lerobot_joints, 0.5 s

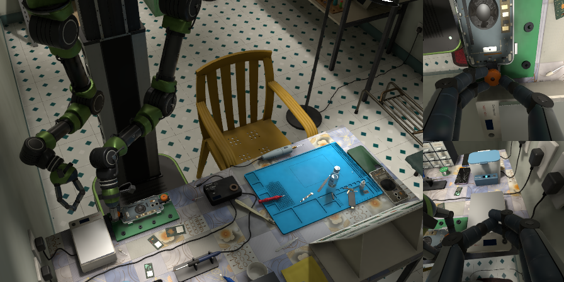R joints 45 -18 122 65 -97 37, 451 -338 157, 82 0 -58, 0 -100 0, 0, tips 0 -2 140, 12 1 144, -12 1 144. L joints -53 22 76 -27 -68 -135, 461 -211 58, -1 0 -100, 98 -20 -1, 14, tips 0 17 144, 12 -16 146, -12 -12 146. Torso joints 584. Base. Camera 1450 -312 1398, -63 31 -72, 42 91 1
{"right_j1.pos": 44.8, "right_j2.pos": -17.7, "right_j3.pos": 122.2, "right_j4.pos": 64.5, "right_j5.pos": -96.7, "right_j6.pos": 37.2, "right_grip.pos": 0, "right_thumb_x.pos": 0.0, "right_thumb_y.pos": -1.6, "right_thumb_z.pos": 139.6, "right_index_x.pos": 11.5, "right_index_y.pos": 1.1, "right_index_z.pos": 144.3, "right_middle_x.pos": -11.5, "right_middle_y.pos": 1.1, "right_middle_z.pos": 144.3, "left_j1.pos": -53.2, "left_j2.pos": 22.0, "left_j3.pos": 76.0, "left_j4.pos": -27.2, "left_j5.pos": -68.4, "left_j6.pos": -134.6, "left_grip.pos": 11, "left_thumb_x.pos": 0.0, "left_thumb_y.pos": 16.6, "left_thumb_z.pos": 144.3, "left_index_x.pos": 11.5, "left_index_y.pos": -16.2, "left_index_z.pos": 146.3, "left_middle_x.pos": -11.5, "left_middle_y.pos": -12.1, "left_middle_z.pos": 145.6, "t1.pos": 584.2, "forward.pos": 0.0, "left.pos": 0.0, "turn_left.pos": 0.0}

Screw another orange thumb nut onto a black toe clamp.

{"right_j1.pos": 44.8, "right_j2.pos": -17.7, "right_j3.pos": 122.2, "right_j4.pos": 64.5, "right_j5.pos": -96.7, "right_j6.pos": 37.1, "right_grip.pos": 0, "right_thumb_x.pos": 0.0, "right_thumb_y.pos": -8.8, "right_thumb_z.pos": 143.1, "right_index_x.pos": 11.5, "right_index_y.pos": 6.1, "right_index_z.pos": 146.8, "right_middle_x.pos": -11.5, "right_middle_y.pos": 6.1, "right_middle_z.pos": 146.8, "left_j1.pos": -53.4, "left_j2.pos": 22.3, "left_j3.pos": 75.4, "left_j4.pos": -28.1, "left_j5.pos": -69.1, "left_j6.pos": -132.9, "left_grip.pos": 0, "left_thumb_x.pos": 0.0, "left_thumb_y.pos": -14.3, "left_thumb_z.pos": 127.0, "left_index_x.pos": 11.5, "left_index_y.pos": 10.7, "left_index_z.pos": 132.4, "left_middle_x.pos": -11.5, "left_middle_y.pos": 9.4, "left_middle_z.pos": 134.6, "t1.pos": 584.3, "forward.pos": 0.1, "left.pos": 0.1, "turn_left.pos": 0.0}
